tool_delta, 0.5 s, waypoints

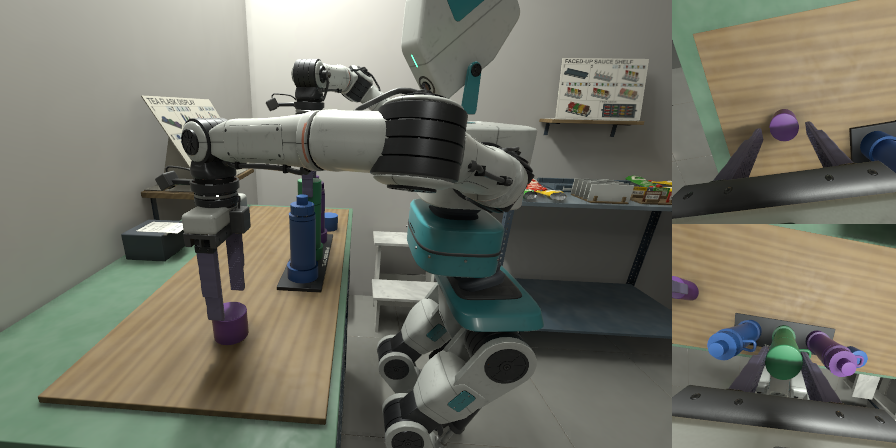R -62 190 793, 0 100 0, 6 0 100, 58. L -178 306 482, 0 100 0, 10 0 100, 79. Base. Camera 394, 1 33 94, 100 -2 0

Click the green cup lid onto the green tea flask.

R500500503500500500516 L500500500 B500500500
